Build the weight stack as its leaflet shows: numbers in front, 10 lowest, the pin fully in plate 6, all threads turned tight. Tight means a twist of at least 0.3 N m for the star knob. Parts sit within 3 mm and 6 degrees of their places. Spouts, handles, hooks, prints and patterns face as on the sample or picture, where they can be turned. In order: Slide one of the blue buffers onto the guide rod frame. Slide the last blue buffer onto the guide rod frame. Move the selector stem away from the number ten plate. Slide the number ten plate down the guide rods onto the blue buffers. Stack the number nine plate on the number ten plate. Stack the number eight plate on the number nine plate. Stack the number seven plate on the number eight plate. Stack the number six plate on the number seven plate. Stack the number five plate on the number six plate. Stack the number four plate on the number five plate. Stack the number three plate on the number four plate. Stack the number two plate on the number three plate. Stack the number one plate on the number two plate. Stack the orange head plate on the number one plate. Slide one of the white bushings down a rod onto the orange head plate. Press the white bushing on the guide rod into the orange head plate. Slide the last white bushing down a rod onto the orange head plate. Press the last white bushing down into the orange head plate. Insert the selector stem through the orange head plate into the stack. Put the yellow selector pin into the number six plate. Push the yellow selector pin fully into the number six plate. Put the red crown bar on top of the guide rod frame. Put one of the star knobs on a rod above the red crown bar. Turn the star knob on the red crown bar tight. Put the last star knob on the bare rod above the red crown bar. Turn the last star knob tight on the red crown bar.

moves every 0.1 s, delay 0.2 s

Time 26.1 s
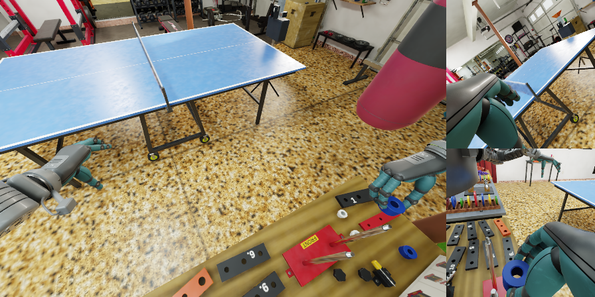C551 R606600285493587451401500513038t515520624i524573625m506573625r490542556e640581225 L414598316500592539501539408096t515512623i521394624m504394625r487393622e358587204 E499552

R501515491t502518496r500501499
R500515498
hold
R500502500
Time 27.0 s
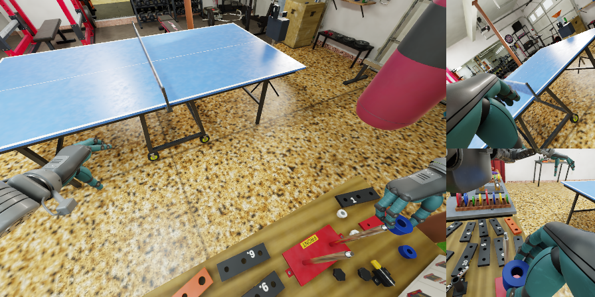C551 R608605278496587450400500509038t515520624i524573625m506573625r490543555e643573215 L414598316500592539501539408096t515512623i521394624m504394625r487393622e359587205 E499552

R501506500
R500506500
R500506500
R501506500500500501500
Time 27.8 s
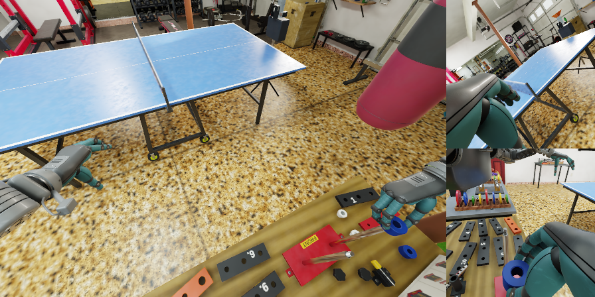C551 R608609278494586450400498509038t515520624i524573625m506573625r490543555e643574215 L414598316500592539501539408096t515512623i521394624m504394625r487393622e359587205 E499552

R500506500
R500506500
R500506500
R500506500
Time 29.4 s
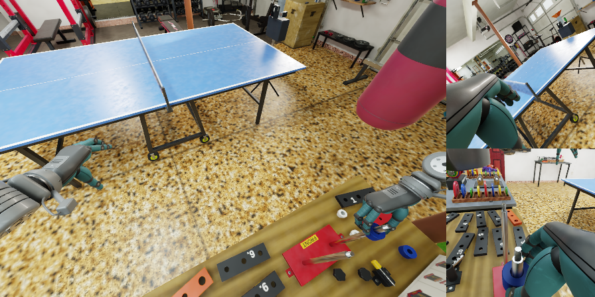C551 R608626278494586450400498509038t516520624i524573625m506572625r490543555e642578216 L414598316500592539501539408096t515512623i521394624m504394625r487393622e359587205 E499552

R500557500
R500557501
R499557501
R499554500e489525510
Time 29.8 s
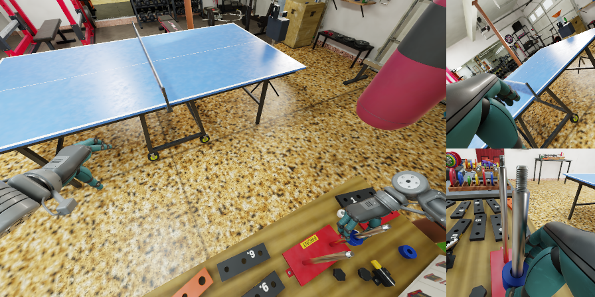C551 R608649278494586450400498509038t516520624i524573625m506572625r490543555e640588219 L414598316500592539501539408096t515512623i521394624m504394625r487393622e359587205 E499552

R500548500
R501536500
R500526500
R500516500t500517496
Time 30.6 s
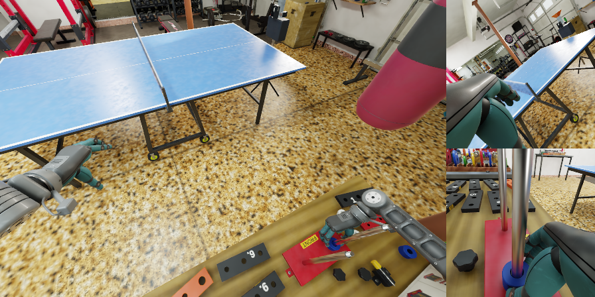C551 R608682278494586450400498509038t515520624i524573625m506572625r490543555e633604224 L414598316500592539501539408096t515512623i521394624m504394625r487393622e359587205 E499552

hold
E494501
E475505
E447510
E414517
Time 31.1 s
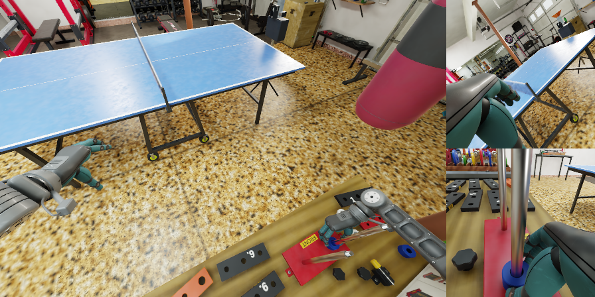C551 R608683279495586450400498508038t516520624i524573625m506572625r490543555e633604226 L413598315500592539502539408096t515512623i521394624m504394625r487393622e359587203 E498552

E383523
E358528
E342531
E335532
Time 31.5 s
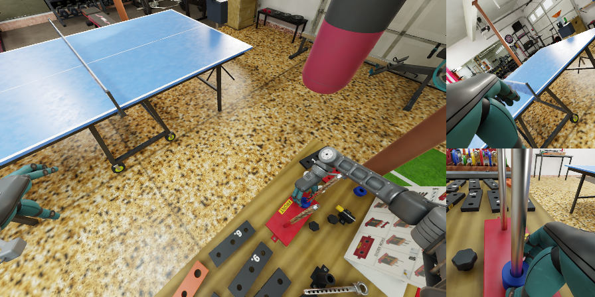C555 R585681314512586451404498474038t516520624i524573625m506572625r490543555e627603273 L390597281486592536533539414096t515512623i521394624m504394625r487393622e377585158 E478556

E338531
E351529
E372525
E401519
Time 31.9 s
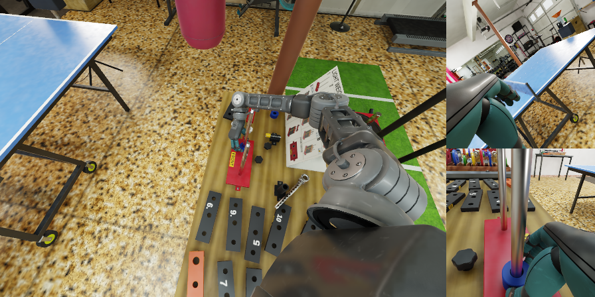C562 R526680350537586466435498424038t516520624i524573625m506572625r490543555e584601339 L382595214468592523575539447096t515512623i521394624m504394625r487393622e440584105 E445562

Rt499517497 E436512
hold
hold
hold
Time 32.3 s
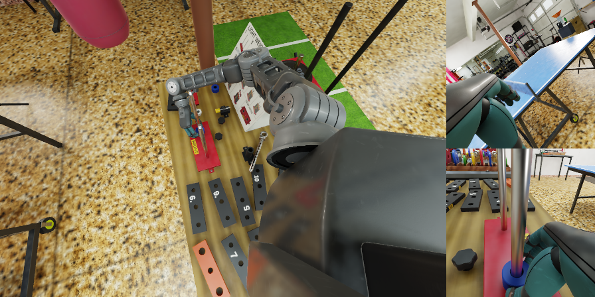C567 R469678351549586487478498403038t516520624i524573625m506572625r490543555e525600368 L406594163461592505591539489096t515512623i521394624m504394625r487393622e508582094 E417568

hold
hold
hold
R500500500
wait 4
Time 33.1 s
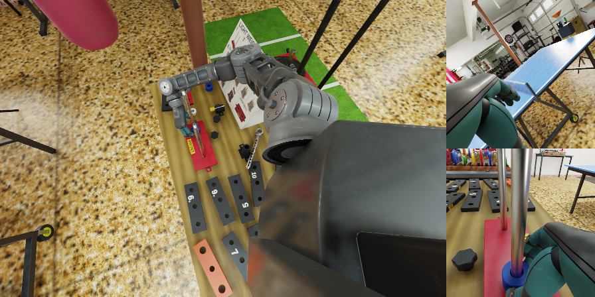C568 R465678350549586489481499402038t515520624i524573625m506572625r490543555e521599369 L408594161461592504592539491096t515512623i521394624m504394625r487393622e512582094 E415568

R500500500
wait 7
Rt499512498i499493499m500494498
Rt500504500i500498500m500498500
Rt500499500i500501500m500501500
Rt500497500i500503500m500504500
Rt500496500i500504500m500505500
hold
Ri500502500r500499503
Rt499500500r500499505
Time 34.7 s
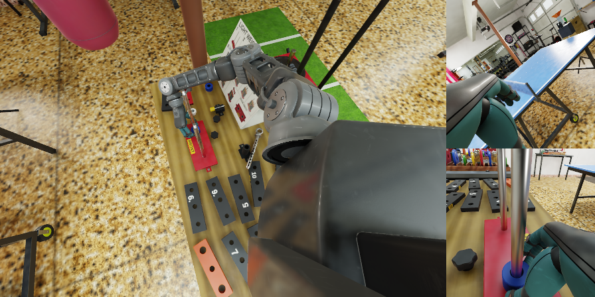C568 R465678350549587489480499402046t515516624i524577626m506577625r490543555e522599369 L408594161461592504592539491096t515512623i521394624m504394625r487393622e512582094 E415568

R499498500t500495500i500506500m500506500r500499505
R494489501r500499506
R487478503r500499505
R479465505r500499504
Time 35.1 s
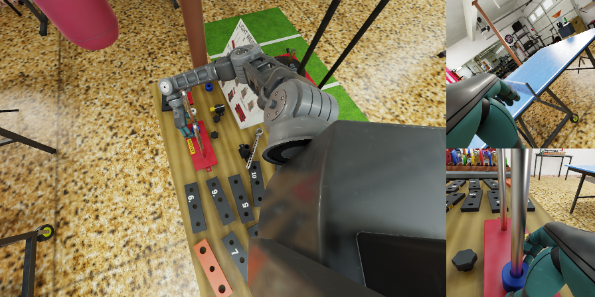C568 R465678350549586489481499402053t515513625i524581626m506581625r490542561e521599369 L408594161461592504592539491096t515512623i521394624m504394625r487393622e512582094 E415568

R476457508t500496500i499504500m500504500
R479454515r500499501
R487460524499499500500i500503500
R501477535499495500500t500499500
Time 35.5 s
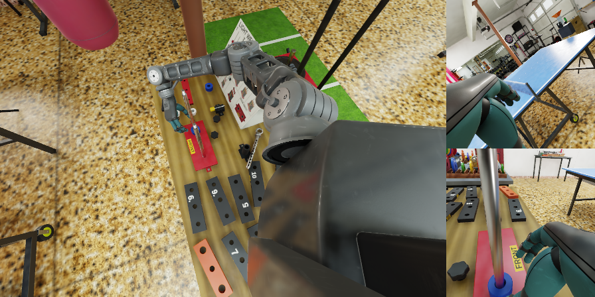C568 R457663352549587489480499402062t515508625i524585626m506585625r490541565e518597369 L408594161461592504592539491096t515512623i521394624m504394625r487393622e512582094 E415568

R513494540500491500500
R516503534501485499500
R512505525501481499500
R509506519500479500500
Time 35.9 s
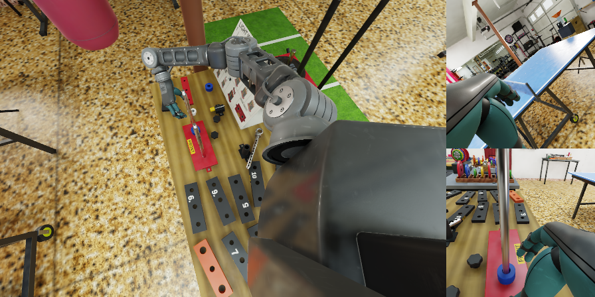C568 R458655367549587493489498401065t515507625i524587626m506587625r490540566e515594370 L408594161461592504592539491096t515512623i521394624m504394625r487393622e512582094 E415568

R509506519500479500500e489495498
R510506520501479500500e489488501
R510505521501480500500e491486502
R510506520501480500500e494489502
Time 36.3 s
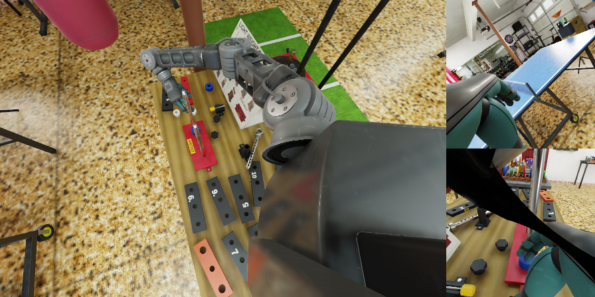C568 R462657374550587505514498401065t515507625i524587626m506587625r490540566e511594368 L408594161461592504592539491096t515512623i521394624m504394625r487393622e512582094 E415568

R510506519501480500500e496492502
R510506519500479500500e500495501
R510506520500479500500e501495502
R510506520500480500500e505497502
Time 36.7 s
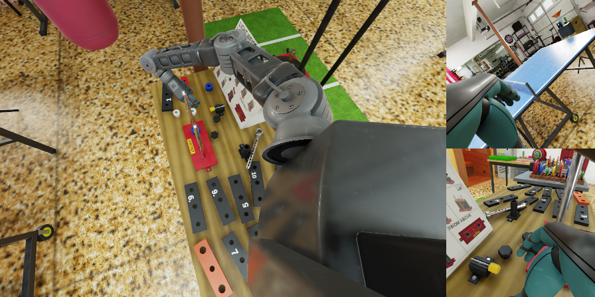C568 R466660384545587522545499411065t515507625i524587626m506587625r490540566e508589369 L408594161461592504592539491096t515512623i521394624m504394625r487393622e512582094 E415568

R510505520501480500500e507497503
R511505520501480500500
R511506520500480500500
R511506520500480500500
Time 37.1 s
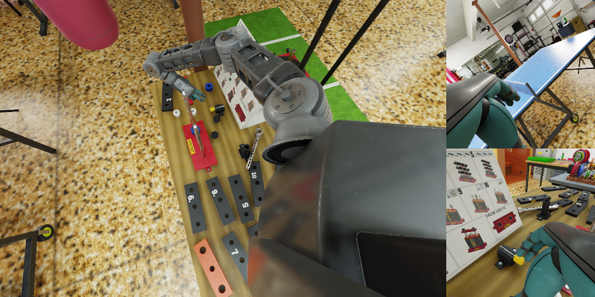C568 R470662393537587534569499427065t515507625i524587626m506587625r490540566e509588370 L408594161461592504592539491096t515512623i521394624m504394625r487393622e512582094 E415568

R510505520500479500500
R511505520501479500500
R511505520501480501500
R511506520500481501500
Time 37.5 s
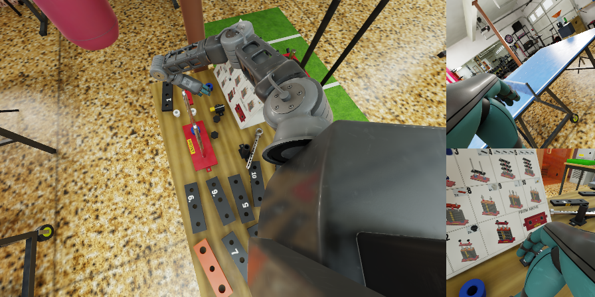C568 R474664401527587542585499447065t515507625i524587626m506587625r490540566e514586372 L408594161461592504592539491096t515512623i521394624m504394625r487393622e512582094 E415568

R510505519500482500500
R507504515500485500500
R505503510500490500500
R503501505500495500500
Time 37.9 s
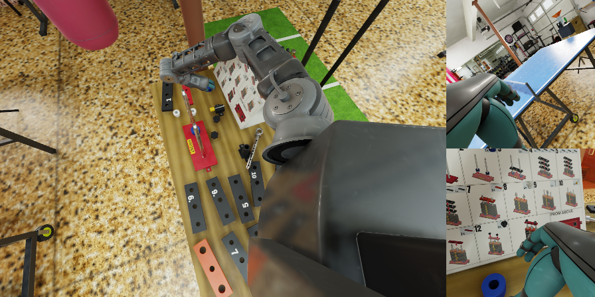C568 R478666410513586548597500475065t515507625i524587626m506587625r490540566e520583374 L408594161461592504592539491096t515512623i521394624m504394625r487393622e512582094 E415568

hold
hold
R500502501t500501500m500499500
R502511506t500502500i500499500
R503520512t500507500i500497500m500496500r500500499
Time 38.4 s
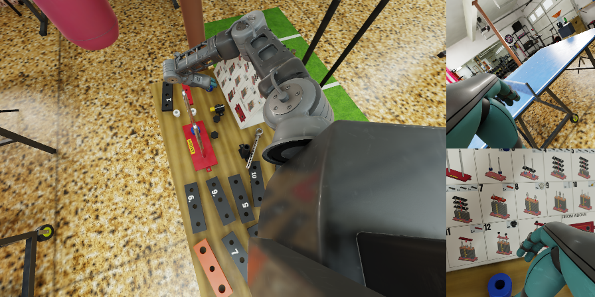C568 R479667412510587549598500481065t515507625i524587626m506587625r490540566e522581375 L408594161461592504592539491096t515512623i521394624m504394625r487393622e512582094 E415568

R503525514t500504500i500496500m500496500r500500501
R503524513t500503500i500499500m500498500r500501500
R503521511t500509499i499495499m500495499r500501498
R502516509t500503500i500498500m500498500r501500500
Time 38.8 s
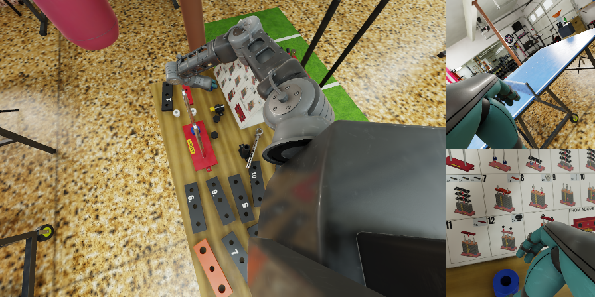C568 R480672415510587549598500481059t515511625i524585626m506584625r490540565e520585374 L408594161461592504592539491096t515512623i521394624m504394625r487393622e512582094 E415568

R501510506t500498500i500499500m500500501r500499501
R500505503
Rm500501500
hold
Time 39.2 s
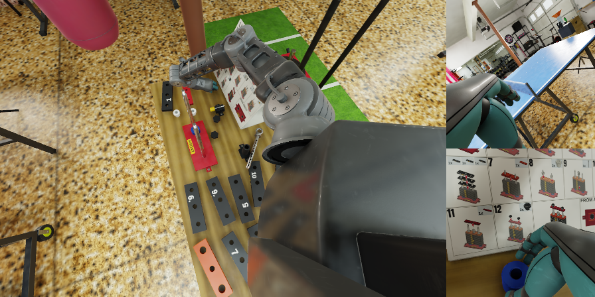C568 R481680419510587549598499481051t515515624i524582625m506581625r490540565e517589372 L408594161461592504592539491096t515512623i521394624m504394625r487393622e512582094 E415568

hold
Rt500505500i500495500m500495500
hold
Rt500505500i500495500m500495500
Rt500504500i500495500m500495500
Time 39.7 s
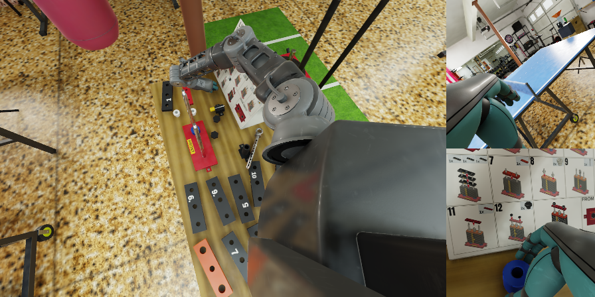C568 R481681420510587549598500481051t515514625i524579625m506580625r490540566e517589372 L408594161461592504592539491096t515512623i521394624m504394625r487393622e512582094 E415568

Rt500504500i500495500m500495500
Rt500504500i500495500m500495500
Rt500499500i500498500m500495500
Rt500504499m500498499
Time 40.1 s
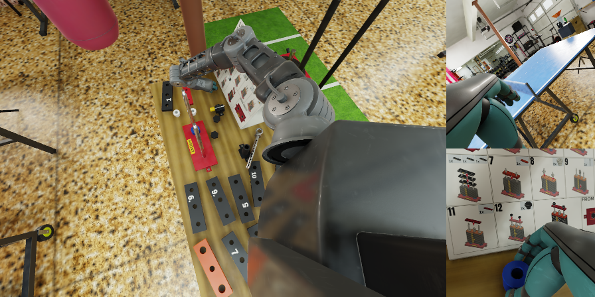C568 R481681420510587549598500481040t515518625i524573626m506573626r490540566e517589372 L408594161461592504592539491096t515512623i521394624m504394625r487393622e512582094 E415568

Rt500511498i499496499m500497498r500501498
Rt501519497i499492499m500494498r500500497
Rt501518497i499491498m500493498
Ri499490498m500491498r500500497
Ri499489498r500500497
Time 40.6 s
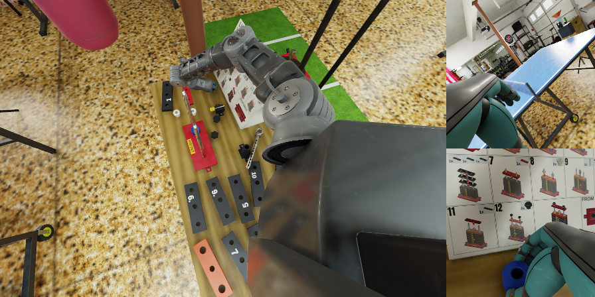C568 R481681420510587549598500481039t515519624i524573625m506573625r490540565e517589372 L408594161461592504592539491096t515512623i521394624m504394625r487393622e512582094 E415568

Rt502517497i499490498
Rt502518496r500501497
R500496500
R500488500
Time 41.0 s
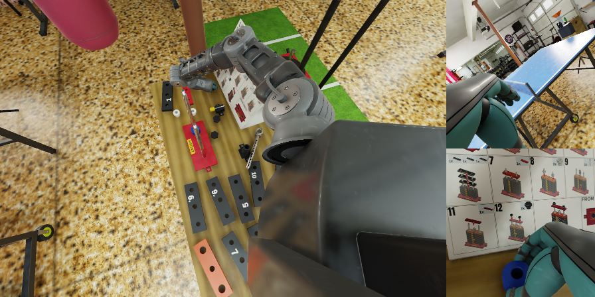C568 R481681420510587549598500481037t515520624i524572626m507572625r490540561e517589372 L408594161461592504592539491096t515512623i521394624m504394625r487393622e512582094 E415568

R500479501r500501497
R500473501
R500473500
R500478500r500501499
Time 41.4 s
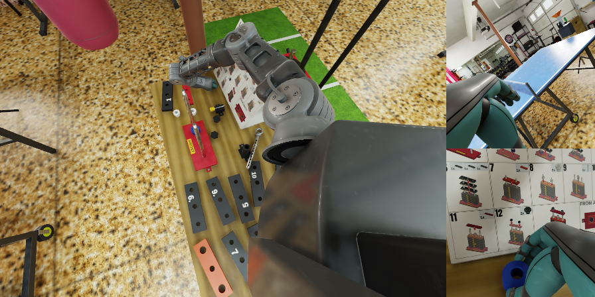C568 R481677420510587549598500481037t515520624i524572626m507572625r490541558e518587373 L408594161461592504592539491096t515512623i521394624m504394625r487393622e512582094 E415568

R500486500
R500493500
hold
hold
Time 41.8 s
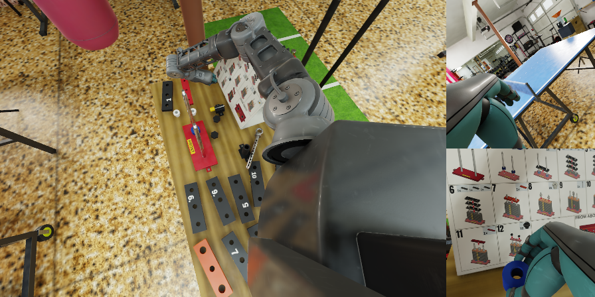C568 R481667420510587549598500481037t515520624i524572626m507572625r490543556e522582375 L408594161461592504592539491096t515512623i521394624m504394625r487393622e512582094 E415568

hold
R500499500 L500498500
R500494500e499491500 L500494500e500494500
R500486500e499484500 L500487500e500487500
R500479501e500478500 L500480500e500479500
